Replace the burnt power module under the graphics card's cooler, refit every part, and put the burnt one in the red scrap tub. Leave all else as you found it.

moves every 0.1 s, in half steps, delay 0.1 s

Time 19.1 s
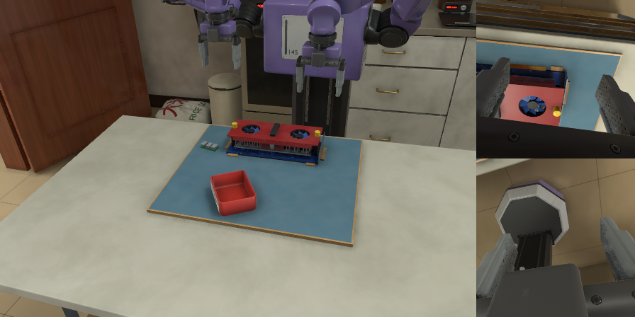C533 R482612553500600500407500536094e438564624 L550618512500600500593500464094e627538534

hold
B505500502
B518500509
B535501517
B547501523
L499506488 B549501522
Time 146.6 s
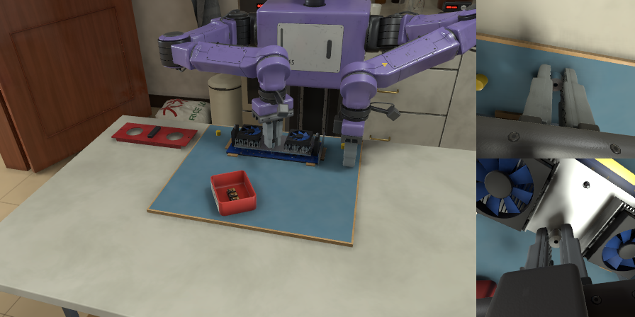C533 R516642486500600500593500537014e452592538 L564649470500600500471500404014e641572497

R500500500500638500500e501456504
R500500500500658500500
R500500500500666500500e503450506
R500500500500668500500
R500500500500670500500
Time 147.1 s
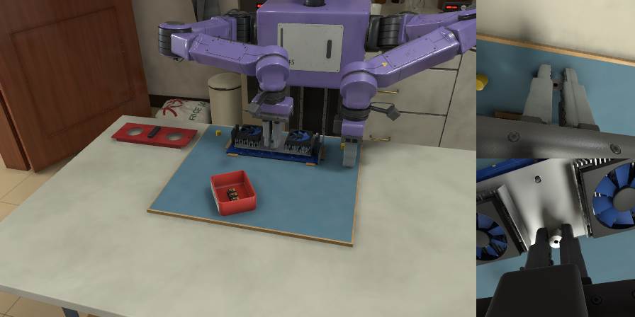C533 R517642486500600500587500452014e452585539 L564649470500600500471500404014e641572497

R500500500500670500500e512442508
R500500500500670500500
R500500502500668502500e517444507
R500500502500668502500
R500500502500670502500e524442508
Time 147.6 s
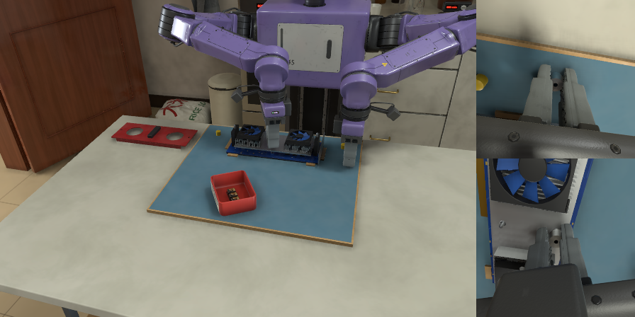C533 R517643486501600500497500400014e454574541 L564649470500600500471500404014e641572497

R500500502500670500500
R500500502500670500500e532442511
R500500502500670500500
R500500502500670500500e541440511
R500500502502670500500
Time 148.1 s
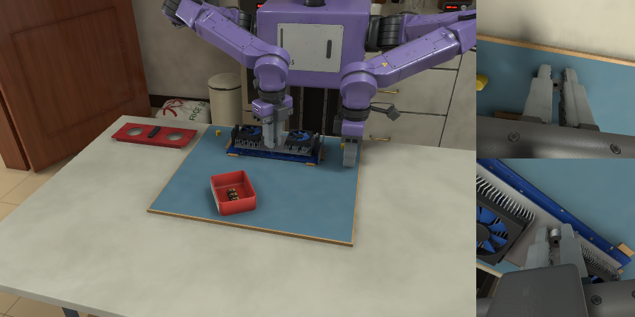C533 R517643486500600500409500458014e459563542 L564649470500600500471500404014e641572497

R500500502502668500500e549442514
R500500502502668500500
R500500502500668502500e562444516
R500500502500670502500
R500500502500670502500e570450516
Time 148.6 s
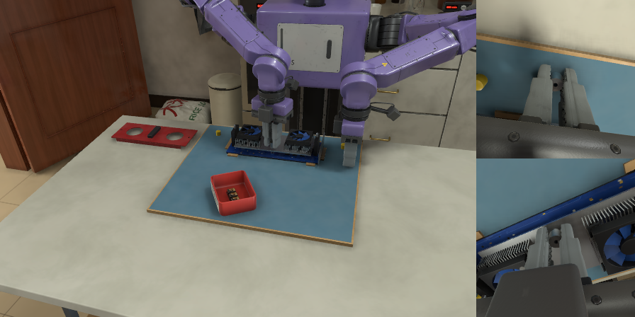C533 R516643486501600500421500561014e469552545 L564649470500600500471500404014e641572497

R500500502500670502500
R500500502500662502500
R500500502500620502500e557470512
R500500502500572500500
hold
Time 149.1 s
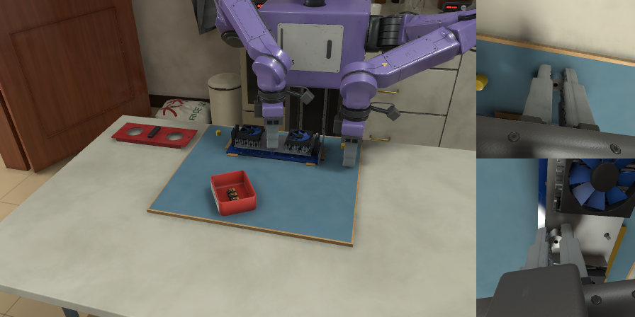C533 R516643486500600500509500600014e483543548 L564649470500600500471500404014e641572497

R500500502500510500500
hold
hold
R500500502500500500510
R500500502500500500507
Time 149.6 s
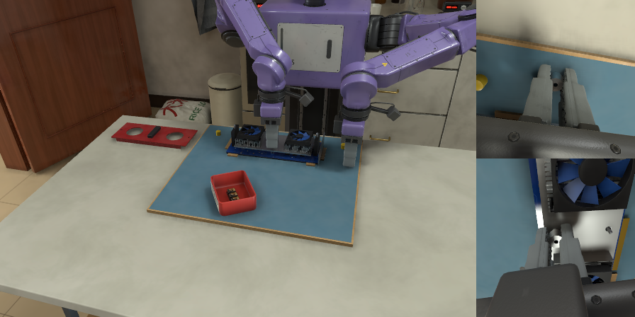C533 R516643486500600500517500598014e484542548 L564649470500600500471500404014e641572497

hold
hold
R500500500500492500500
R500500500500452500500
R500500500500406500500
R500500500500366500500e438534484
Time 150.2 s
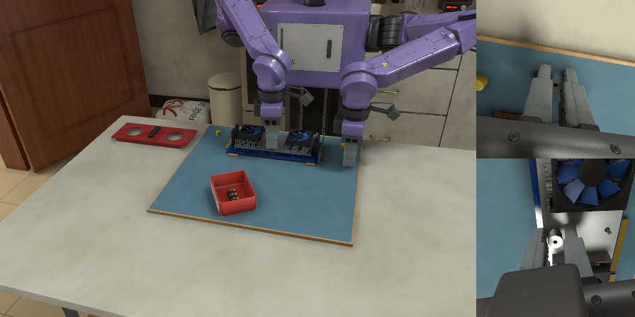C533 R517643486500600500513500599021e483542548 L564649470500600500471500404014e641572497

R498500500500348500500
R500500498500340500500e426552483
R500500498500338500500
R500500498500336500500e434558483
R498500500500336500500
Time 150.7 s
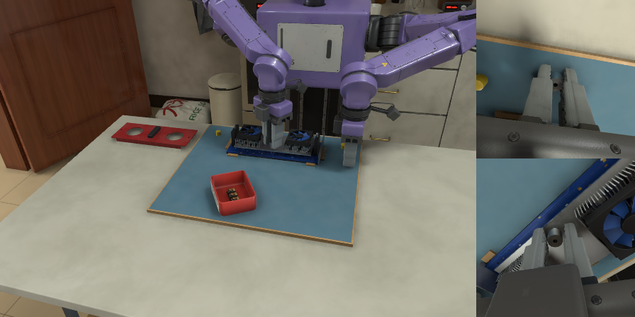C533 R517643486500600500428500570021e471550545 L564649470500600500471500404014e641572497

R498500500500338500500e445560485
R500500500500338500500
R500500500500338500500e455564486
R500500498500336500500
R500500500500336500500e463564488
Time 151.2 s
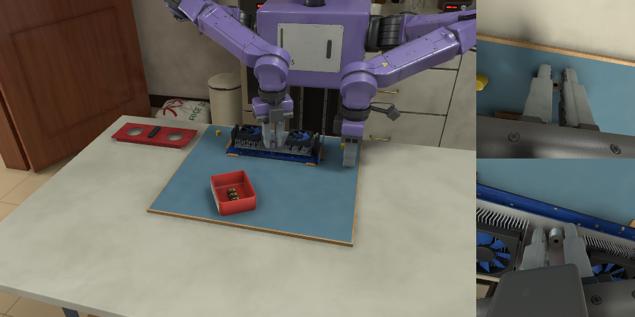C533 R517643486500600500404500471021e461561543 L564649470500600500471500404014e641572497

R500500500500336500500
R498500500500336500500e472562491
R500500500500336500500
R500500500500338500500e478560492
R500500500500338500500
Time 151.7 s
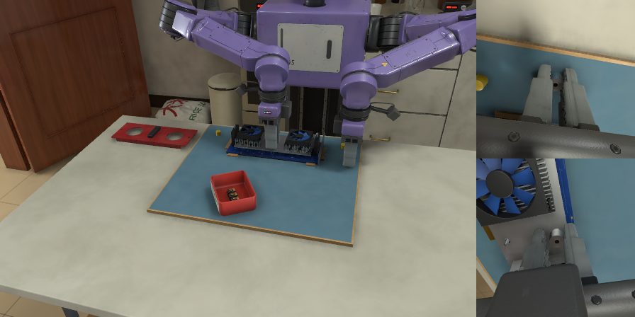C533 R516643486500600500479500402021e455572541 L564649470500600500471500404014e641572497

R500500500500338500500e483562493
R500500500500336500500
R500500500500336500500
R500500500500336500500e491556495
R500500500500336500500
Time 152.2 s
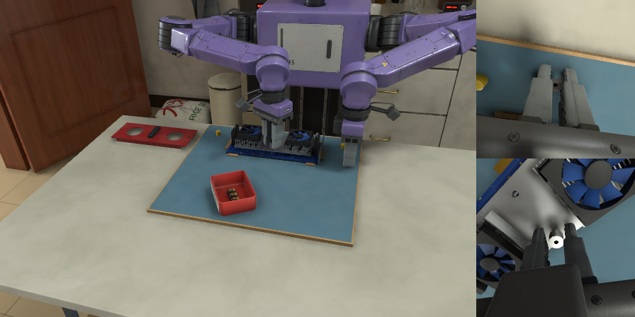C533 R517643486500600500575500434021e452583539 L564649470500600500471500404014e641572497

R500500500500336500500e493560497
R498500500500336500500
R498500500500344500500e499556496
R500500500500384500500
R500500500500430500479
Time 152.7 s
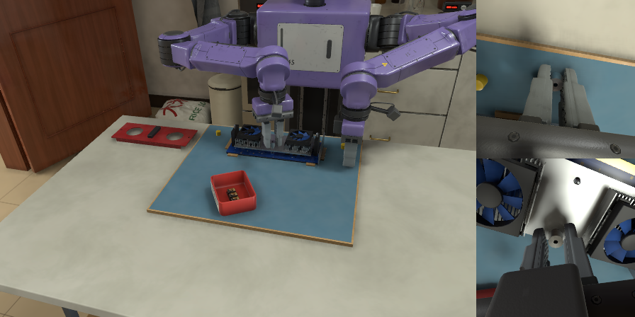C533 R516643486500600500595500533021e452593539 L564649470500600500471500404014e641572497

hold
hold
hold
R500500500500508500500
R500500500500548500500
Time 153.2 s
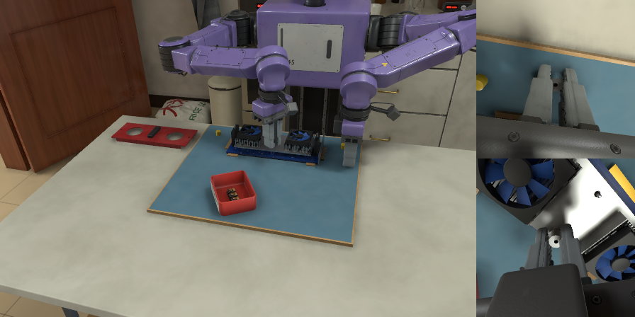C533 R516643486500600500580500560014e452596538 L564649470500600500471500404014e641572497

R500500500500596500500e498468502
R500500500500636500500
R500500500500656500500e501450504
R500500500500662500500
R500500500500664500500e507448503
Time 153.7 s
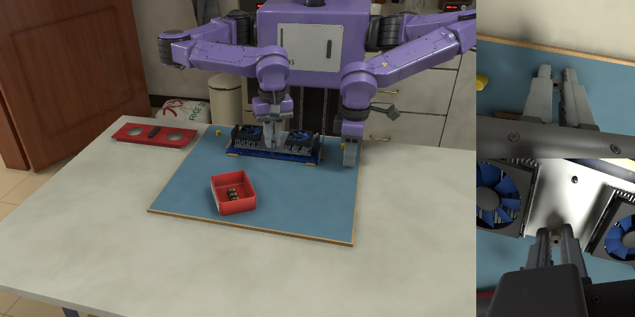C533 R516643486500600500600500508014e452590539 L564649470500600500471500404014e641572497

R500500500500666500500
R500502500500666500500e507446507
R500500500500666500500
R500500500500666502500e513448506
R500502500500666502500
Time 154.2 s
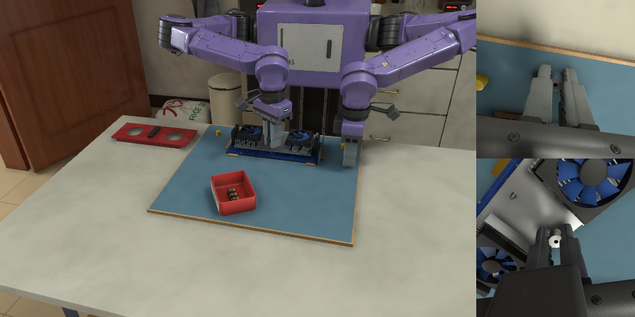C533 R517643486501600500555500416014e453580540 L564649470500600500471500404014e641572497

R500502500500668502500
R500502502500668500500e524442508
R498502502500668500500
R498502502500666500500e528444509
R498502502500666500500
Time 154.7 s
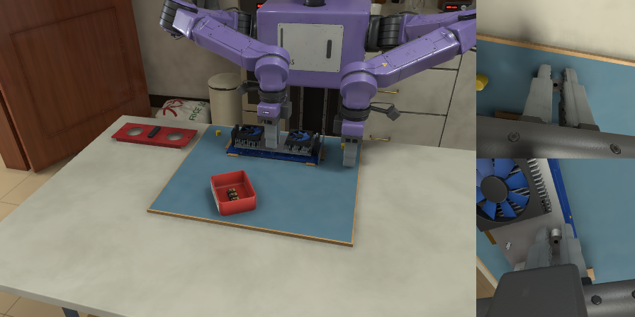C533 R517643486500600500451500413014e457569541 L564649470500600500471500404014e641572497

R500502502502666500500e536442510
R500502502502666500500
R500502502502666500500e547444512
R500502502500666502500
R500502502500666502500e555446515
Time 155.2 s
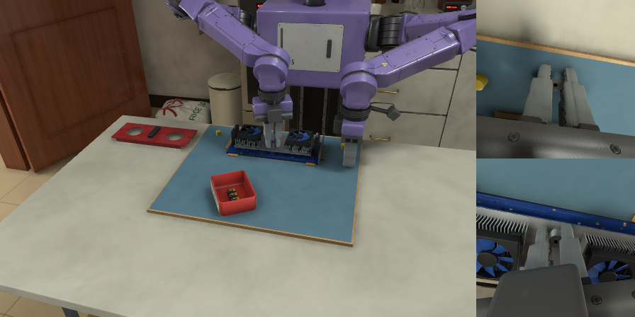C533 R517643486501600500400501501014e464557543 L564649470500600500471500404014e641572497

R500502502500666502500
R500502502500668500500e564450515
R500502502500668500500
R500502502500666500500e574456517
R500502502500658502500
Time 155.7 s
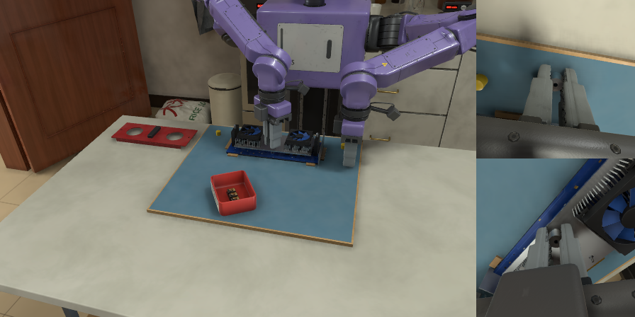C533 R516643486500600500454500589014e475547546 L564649470500600500471500404014e641572497

R500500502500618502500
R500500502500572502500
hold
hold
hold
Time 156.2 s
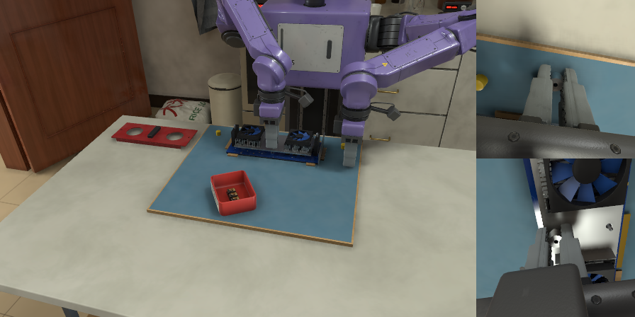C533 R516643486500600500525500597014e485542549 L564649470500600500471500404014e641572497

hold
R500500502500500500510
R500500502500500500507
R500500500
hold
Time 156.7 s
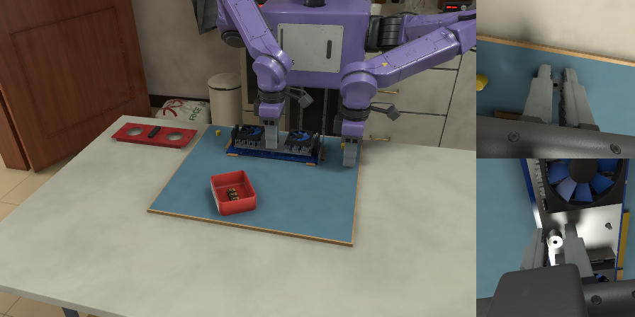C533 R517643486500600500526500596021e486542549 L564649470500600500471500404014e641572497

R500500498500492500500
R500500500500452500500e470512491
R500500500500406500500
R500500500500366500500
R498500500500348500500e426542483
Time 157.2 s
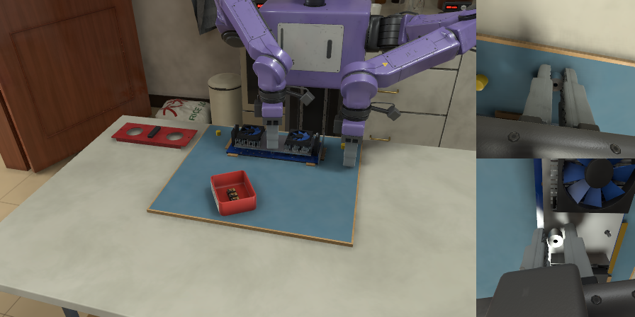C533 R517643486500600500501500600021e483543548 L564649470500600500471500404014e641572497

R500500500500340500500
R500500500500338500500e426554483
R500500500500336500500
R500500500500336500500e438560484
R498500500500338500500
